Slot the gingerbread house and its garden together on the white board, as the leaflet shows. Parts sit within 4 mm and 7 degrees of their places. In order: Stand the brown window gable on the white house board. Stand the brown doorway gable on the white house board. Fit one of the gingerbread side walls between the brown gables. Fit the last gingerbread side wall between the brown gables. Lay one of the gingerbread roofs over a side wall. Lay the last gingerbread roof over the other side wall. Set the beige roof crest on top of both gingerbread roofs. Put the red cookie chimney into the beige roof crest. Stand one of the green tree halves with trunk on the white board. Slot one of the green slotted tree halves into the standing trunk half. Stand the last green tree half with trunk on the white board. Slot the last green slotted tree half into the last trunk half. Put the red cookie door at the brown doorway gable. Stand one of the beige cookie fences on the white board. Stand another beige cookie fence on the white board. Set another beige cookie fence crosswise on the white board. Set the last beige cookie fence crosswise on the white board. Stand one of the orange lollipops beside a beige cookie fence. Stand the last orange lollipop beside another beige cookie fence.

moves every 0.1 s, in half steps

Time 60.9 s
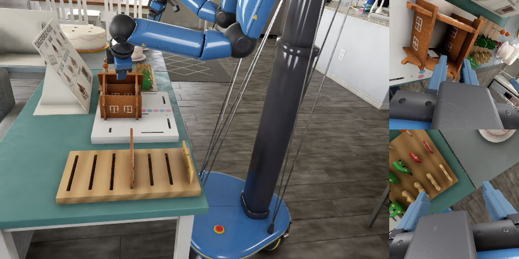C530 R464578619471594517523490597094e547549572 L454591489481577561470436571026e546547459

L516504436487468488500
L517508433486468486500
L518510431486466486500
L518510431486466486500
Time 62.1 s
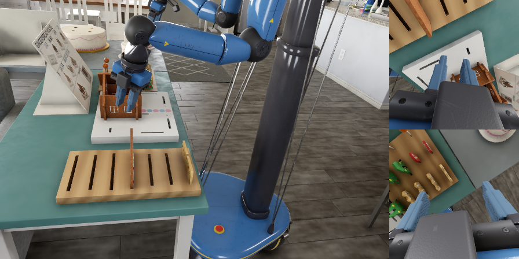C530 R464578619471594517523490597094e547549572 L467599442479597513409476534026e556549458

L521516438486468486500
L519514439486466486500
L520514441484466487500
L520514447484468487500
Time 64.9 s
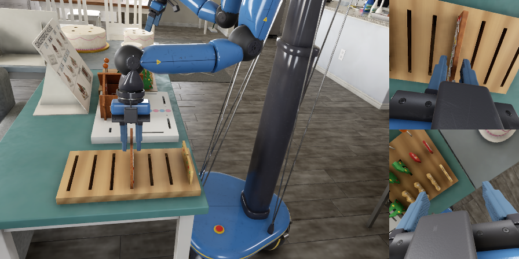C530 R464578619471594517523490597094e547549572 L477615414503598483402500482026e548548454

hold
hold
hold
hold
L500486500
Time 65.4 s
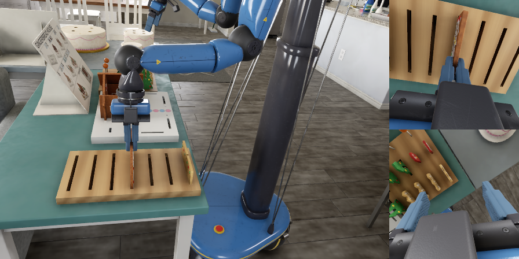C530 R464578619471594517523490597094e547549572 L477615414503598483402500482007e548548454

L500472500
L500458500
L501450502499502498500
L496450512496510495500
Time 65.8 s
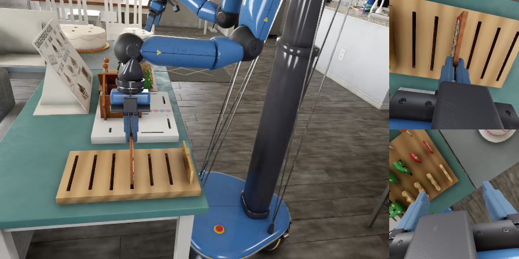C530 R464578619471594517523490597094e547549572 L477607414503598483402500483007e549548455

L489456521493520492500
L483464533491528488500
L477470541490532485500
L474474549490534485500
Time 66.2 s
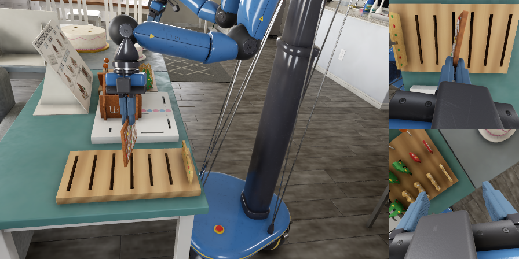C530 R464578619471594517523490597094e547549572 L473599421507597475400508502007e546547456

L474476555490534485500
L472480560490534485500
L469482564490532487500
L469484568490532487500
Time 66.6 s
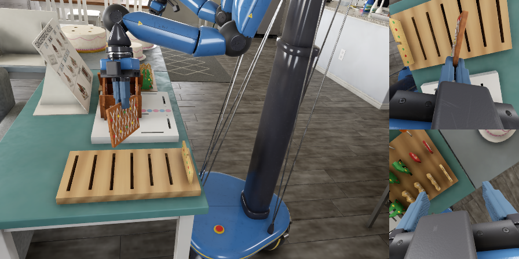C530 R464578619471594517523490597094e547549572 L467594434510593465406521526007e540546459

L468486571490534487500
L466488571490534487500
L466490573490534485500
L470490576490534485500
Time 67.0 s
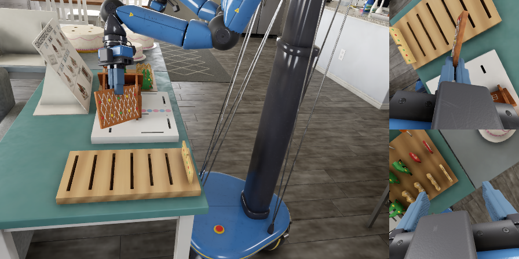C530 R464578619471594517523490597094e547549572 L459592451510588454419534547007e532543465

L472490576490534487500
L474490577490534487500
L478490575490532487500
L484492575490532485500
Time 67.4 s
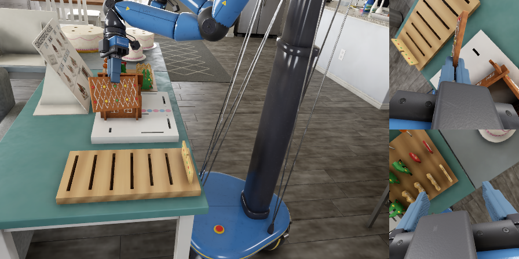C530 R464578619471594517523490597094e547549572 L453590468506583445438546563007e525540474

L487492572490532485500
L493494569490532485500
L498498567490534485500
L503506561491534482500
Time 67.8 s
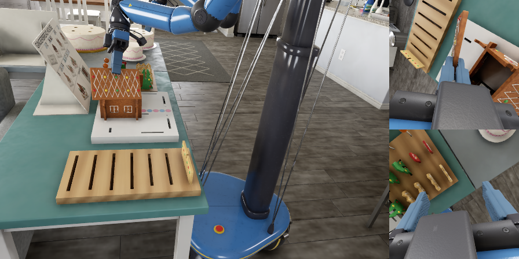C530 R464578619471594517523490597094e547549572 L452589481502579438458557571007e521536483

L505514552491532482500
L506522538492528486500
L508528525494524490500
L504520511496514495500
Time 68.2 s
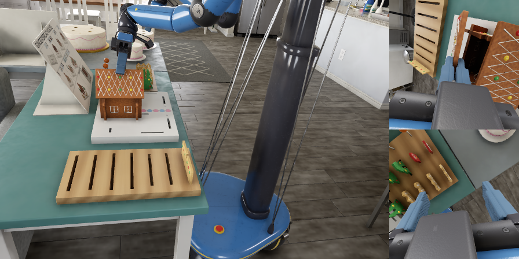C530 R464578619471594517523490597094e547549572 L453593492496574433485566573007e521533489

L501510502
L500504500
hold
hold
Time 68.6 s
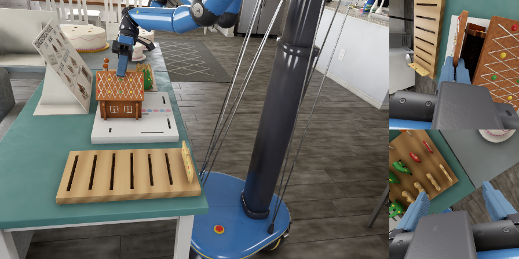C530 R464578619471594517523490597094e547549572 L453595492495573432486567573007e521533489

hold
L500500500
L503504501
L503508501
L500510500
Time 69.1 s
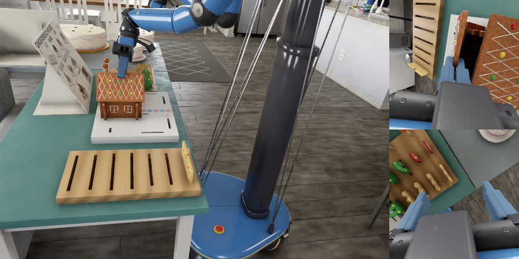C530 R464578619471594517523490597094e547549572 L453597493495573432486567573007e521533489

L500510500
L502510499
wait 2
L500500500
hold
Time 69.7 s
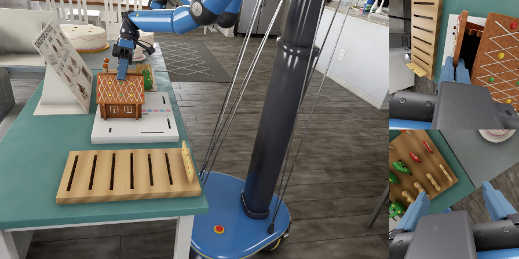C530 R464578619471594517523490597094e547549572 L453598492495573432486567573007e520533490

hold
L500500500500500500506
hold
hold
hold
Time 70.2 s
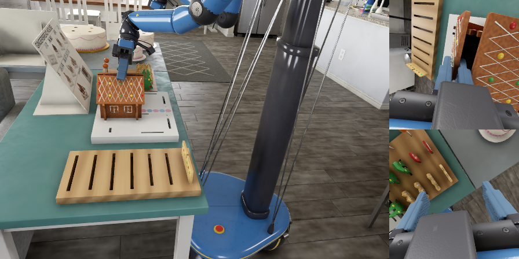C530 R464578619471594517523490597094e547549572 L453598493495573432486567573013e520533490

L501496502
L501490508
L502482516
L501482519
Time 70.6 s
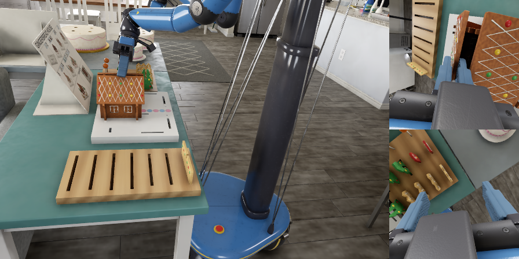C530 R464578619471594517523490597094e547549572 L453596495495573432486567573013e520532490

L501482519
L501476525
L501470525501500502513
L504470500503494507500
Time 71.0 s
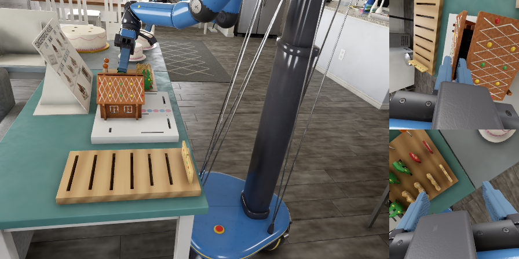C530 R464578619471594517523490597094e547549572 L453591500494574432486566573013e520531493

L508478471506486515500
L511486446508480520500
L516496431507478523500
L524506424507474523500
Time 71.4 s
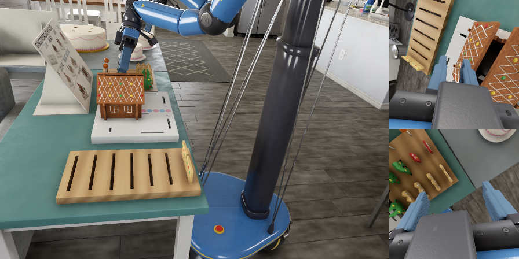C530 R464578619471594517523490597094e547549572 L457588487492576436464558573026e527538484

L531512426508470520500
L540518426509466518500
L547522428508466516500
L555524427506466515500
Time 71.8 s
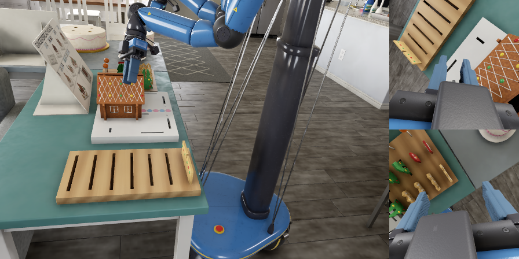C530 R464578619471594517523490597094e547549572 L466592471497580440439546564026e538545473

L560526429508466514500
L563528430508466514500
L566530431508466514500
L566530433508466514500
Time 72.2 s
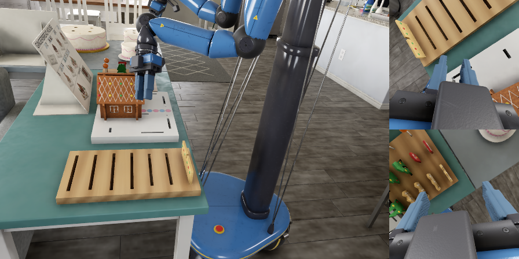C530 R464578619471594517523490597094e547549572 L480599455503584446419534548026e552548464

L567530435508466514500
L568530437508466514500
L567532440508466514500
L565532442508466514500
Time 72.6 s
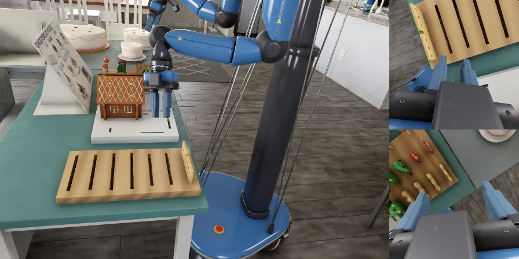C530 R464578619471594517523490597094e547549572 L495606442507588453406522527026e568549460

L562530446508466514500
L559528449507466517500
L555528453507468517500
L548524458508468514500
